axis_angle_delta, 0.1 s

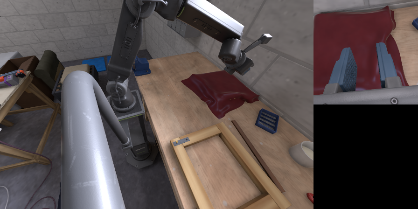R 558 -139 222, 81 6 -58, 7 -100 0, 30. Camera 45 -428 501, 21 60 -78, 95 -33 0

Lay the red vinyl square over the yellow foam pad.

done
